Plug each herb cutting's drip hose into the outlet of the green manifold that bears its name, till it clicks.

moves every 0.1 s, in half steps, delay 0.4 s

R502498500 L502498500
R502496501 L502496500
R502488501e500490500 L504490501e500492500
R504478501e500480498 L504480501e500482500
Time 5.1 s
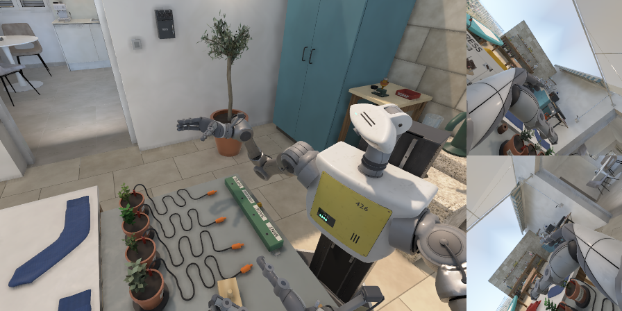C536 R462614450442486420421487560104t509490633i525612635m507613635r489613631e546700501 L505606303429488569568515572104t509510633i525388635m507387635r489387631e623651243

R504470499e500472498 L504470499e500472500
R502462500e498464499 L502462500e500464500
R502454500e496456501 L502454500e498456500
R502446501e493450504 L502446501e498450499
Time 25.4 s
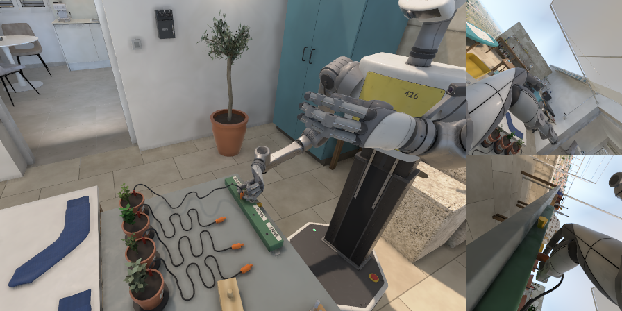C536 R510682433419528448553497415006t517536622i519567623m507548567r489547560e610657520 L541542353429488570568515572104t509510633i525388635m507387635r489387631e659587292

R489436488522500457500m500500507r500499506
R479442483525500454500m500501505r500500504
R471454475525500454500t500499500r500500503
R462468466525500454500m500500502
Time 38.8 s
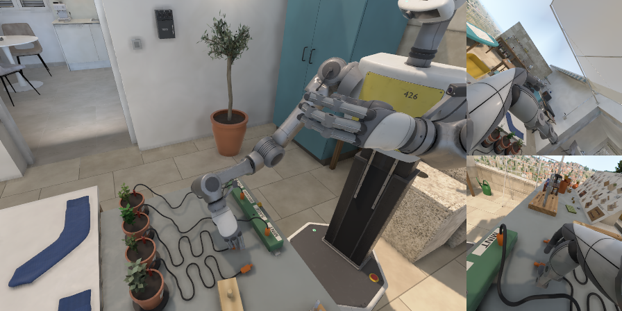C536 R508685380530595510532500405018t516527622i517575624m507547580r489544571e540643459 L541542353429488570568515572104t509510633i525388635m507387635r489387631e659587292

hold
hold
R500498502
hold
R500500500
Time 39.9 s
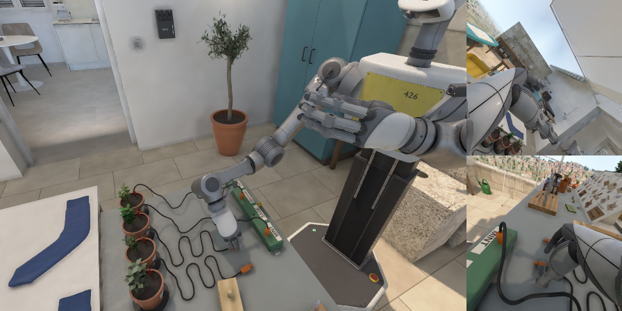C536 R507687380530595509531500405018t516527622i517575624m507547580r489544571e540643459 L541542353429488570568515572104t509510633i525388635m507387635r489387631e659587292

R499508502
hold
Ri500501500
hold
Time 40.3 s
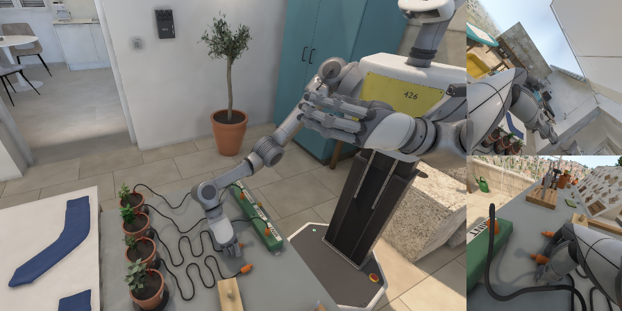C536 R505693379529595510530500405018t516527622i517575624m507547580r489544571e539641456 L541542353429488570568515572104t509510633i525388635m507387635r489387631e659587292

Rt500501500i500499500
R503500503t501504500i501496500
hold
Rt500504500i500496500
R502500501t501504501i500496501
Rt501504501i500496501
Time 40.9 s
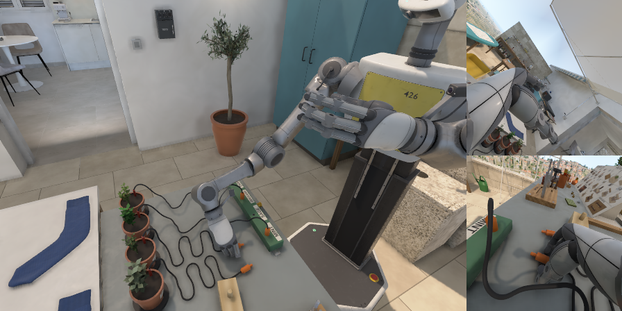C536 R504695379529595509530500405018t516527622i517574623m507547580r489544571e540642456 L541542353429488570568515572104t509510633i525388635m507387635r489387631e659587292

Rt501504500i501496500
Rt501505500i501495500
Rt501505500i500495500
Rt501510497i501490496m500500499r500500499
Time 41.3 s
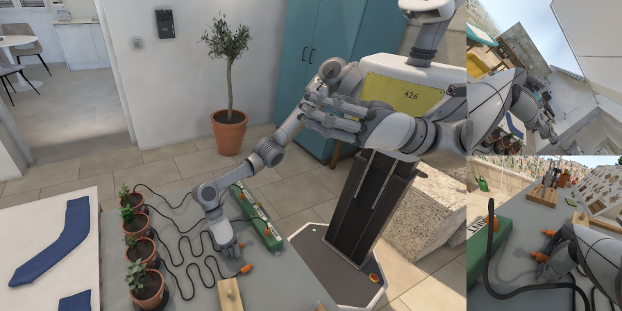C536 R504695379529595509530500405010t517532622i518570623m507547580r489544571e540642456 L541542353429488570568515572104t509510633i525388635m507387635r489387631e659587292

Rt502522490i504479487m500500497r500500497
R503486503500500502500t504532482i507470478m500500496
R501464504498500507500t503530485i506472482r500500497
R499434511494500516500t502525490i505476487m500500497r500500497
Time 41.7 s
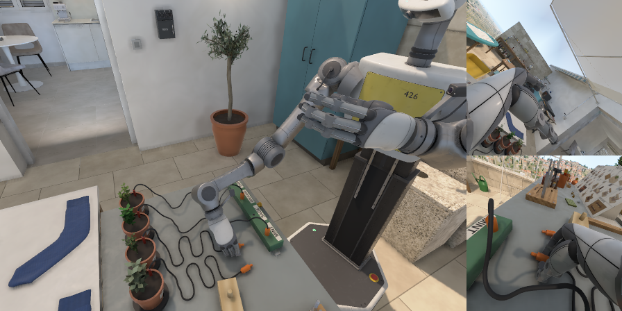C536 R504695379529595509530500405005t517535623i519566624m507547580r489544571e540642456 L541542353429488570568515572104t509510633i525388635m507387635r489387631e659587292

R499414521492500525500t501519494i503481491m500500497r500500497
R494404541489500536500t501517494i503483491m500500497r500500497e513522557
R488406559487502545500t502520492i501479488m500500497r500501497e516524570
R478422584486502549500t502523490i498476485m500500497r500501497e517522591
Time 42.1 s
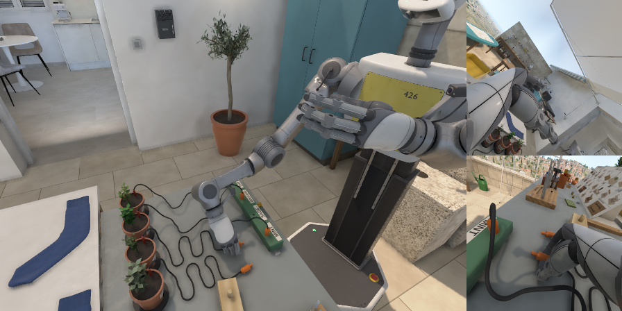C536 R504692379527596509530500405002t518538621i519565622m507547576r489544568e540643457 L541542353429488570568515572104t509510633i525388635m507387635r489387631e659587292

R473442602485500547500t503526488i506474483m500500497r500501497e523520604
R468464616485500545500t503529486i506471481m500501497
R467480622486500543500t504530485i506470479r500501498
R473490627488500542500t503530485m500501498
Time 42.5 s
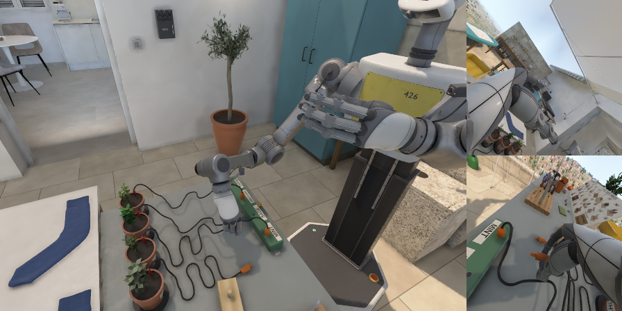C536 R502673386501600501529500404002t518538621i518565623m507547572r489544564e543648470 L541542353429488570568515572104t509510633i525388635m507387635r489387631e659587292

R477494628488500542500t503530485m500501499r500501499
R486500630487500545500t503530486e597512605
R494508628485502547500t503530486
R508516618484502550500t503530486
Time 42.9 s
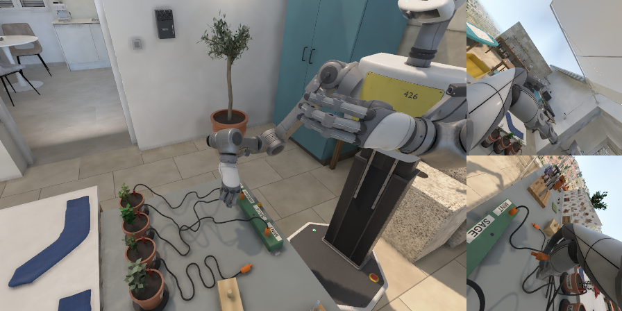C536 R494664409468594490529499404002t518538621i519565623m507548569r489545561e550652494 L541542353429488570568515572104t509510633i525388635m507387635r489387631e659587292

R522522602484502552500t503530486
R536530577485502553500t503530486
R547538556485502553500t503530486
R545540538487504547500t503530486
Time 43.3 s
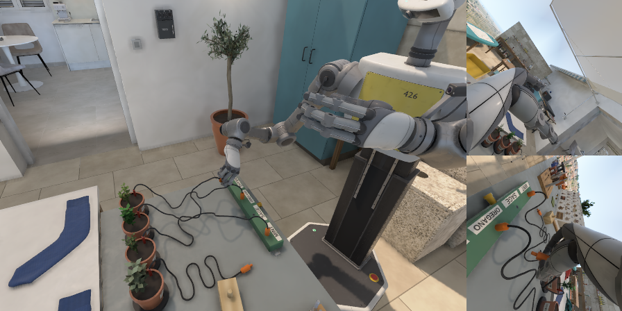C536 R489663435440577481529499404002t518538621i519565623m507549568r489546560e570654517 L541542353429488570568515572104t509510633i525388635m507387635r489387631e659587292

R538540525489504538500t503530486e605508458
R522540515493504529500t503530486e565506465
R510536508495502520500t503528487i507471480e535506475
R503524503497502511500t502523490i505475484m500500499r500501499e514504484
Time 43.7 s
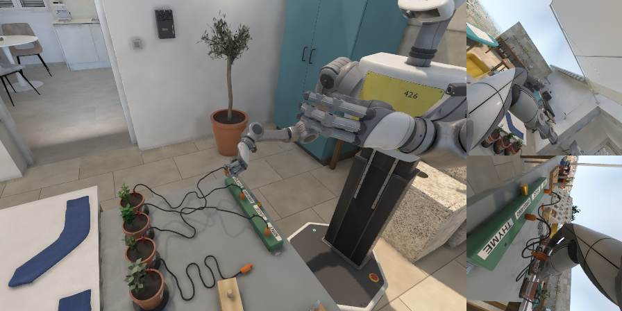C536 R493667451419552474529498404002t518538621i519565623m507549568r489546560e602656525 L541542353429488570568515572104t509510633i525388635m507387635r489387631e659587292

Rt501518493i504480488m500501498
Rt500513496i503485492
Rt500513496
Rt501514495m500499501
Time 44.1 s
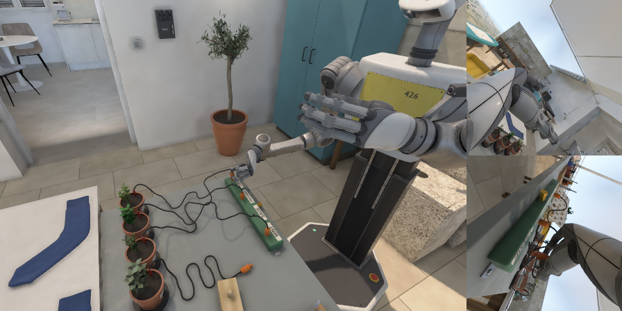C536 R499675456408526472528498404002t518538621i519565623m507549568r489546560e618657519 L541542353429488570568515572104t509510633i525388635m507387635r489387631e659587292

Rt501514495r500500501
Rt501514495
R502504500497500503500t501514495m500500501
R504510499495500503500t501514495e503504489
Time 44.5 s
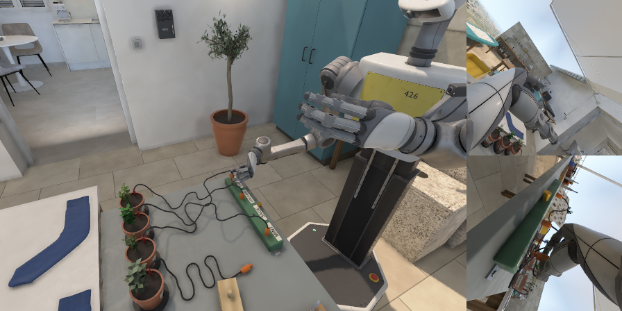C536 R499676456407525472528498404004t518537622i519565623m507550566r489547559e619657518 L541542353429488570568515572104t509510633i525388635m507387635r489387631e659587292

R502514500494500501500t501514495e500502498
R500514502t501514495e495500505
R500512502t501514495e494498508
R502512501t501514495e494498510
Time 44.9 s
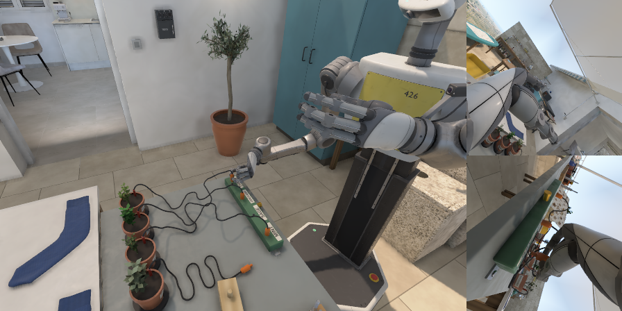C536 R499676456407524472528498404004t517537622i519565623m507549567r489547560e619657517 L541542353429488570568515572104t509510633i525388635m507387635r489387631e659587292

R502508501t501516495i503484492
Rt502520492i504481489
Rt502523490i504478487
Rt502526488i505476485
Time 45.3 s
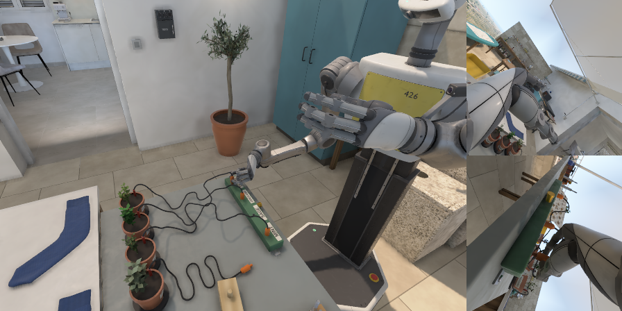C536 R499679455407522472528495404004t517537622i519565623m507549567r489547560e619657517 L541542353429488570568515572104t509510633i525388635m507387635r489387631e659587292

Rt503530485i506472481
R500508502t503531485i506471480
R500514502t503531485e495498503
R501516504500492500500t503531486e481492523
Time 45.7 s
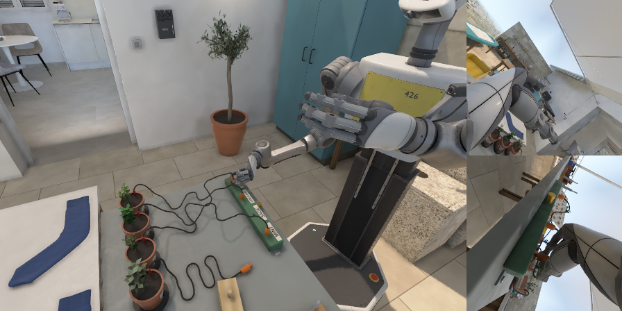C536 R500680455407522472528495404004t517537622i519564623m507549567r489547560e618657518 L541542353429488570568515572104t509510633i525388635m507387635r489387631e659587292

R501514504500482500500t503531486e469492533
R499514504500478500500t503530486
R499514504500476500500t503530485
R499516504502476500500t504531484
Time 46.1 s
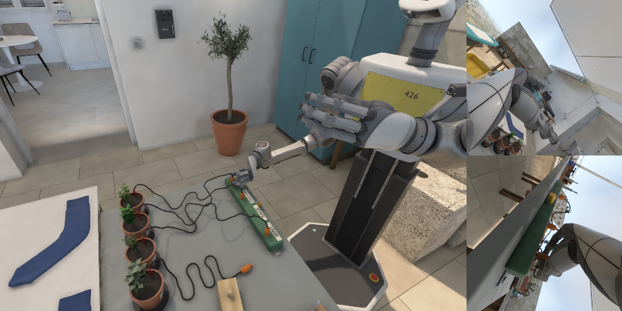C536 R500681455407522472528495404003t518538621i519564623m507549567r489547560e618657519 L541542353429488570568515572104t509510633i525388635m507387635r489387631e659587292

R499518504502476500500t504531485
R499518504500476498500t504531485
R499520502500476498500t504531485
R499514502500484500500t504531485
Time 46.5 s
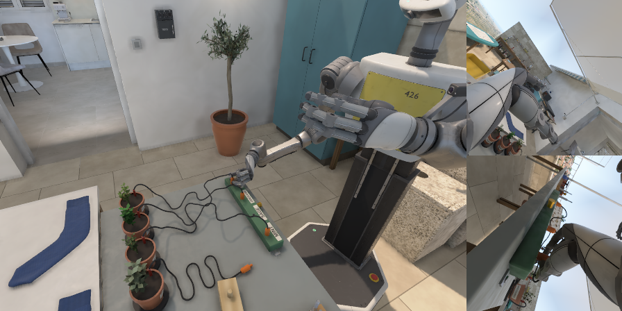C536 R500681455412522458542495409003t518538621i519565623m507549567r489547560e611655526 L542542353429488570568515572104t509510633i525388635m507387635r489387631e659587292

Rt503530485
Rt503530486
Rt503530486
Rt503530486
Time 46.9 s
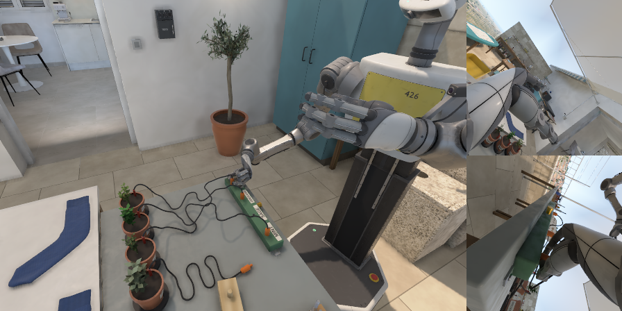C536 R500683455420522444557495418003t518538620i519565623m507549567r489547560e602653530 L541542353429488570568515572104t509510633i525388635m507387635r489387631e659587292

R502510501t503530486
R502500501t503530486
R502494501t503530486
R502494501t503530486
Rt503527488i506473483
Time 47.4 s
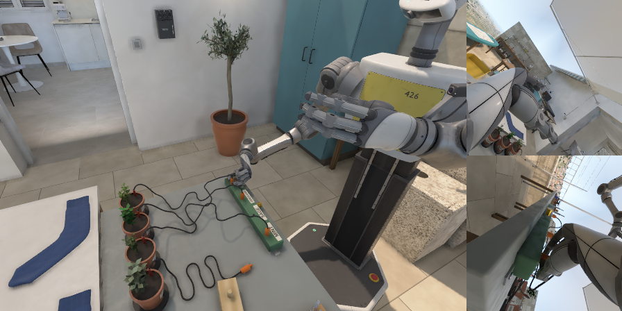C536 R500683455422522442559495419002t518538620i519565623m507549567r489547560e601653531 L542542353429488570568515572104t509510633i525388635m507387635r489387631e659587292

Rt502524491i504476486
Rt503527488i506473483
Rt502518493i504481490
Rt500504499i500495498
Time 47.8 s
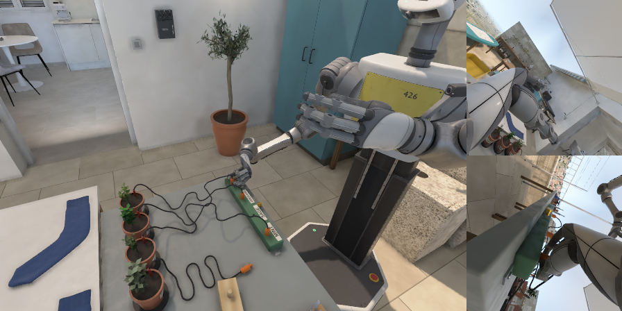C536 R500682455422523442559495419002t518538620i519565623m507549567r489547560e601653531 L541542353429488570568515572104t509510633i525388635m507387635r489387631e659587292

Rt500499500i501500500
R502498500i500500499
R502494501502498500500t500500499i500500499
R509484504503500495500t500500499i500500499
R514470505508500490500t500497500i500503500
R512454497513500480500t499492501i499507500m500499505r500498504
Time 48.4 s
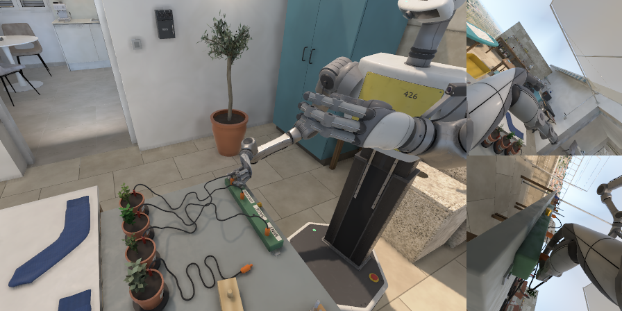C536 R500682455422522442559495419004t518537621i518566624m507549567r489547560e601653531 L541542353429488570568515572104t509510633i525388635m507387635r489387631e659587292

R508440483520500472500t499491501i499507500m500498508r500499505
R507432469524498465500t499494501m500498508r500499506e402420583
R506432451527498460500m500500506r500499506e360402573
R506442426529498460500m500500504e325396541
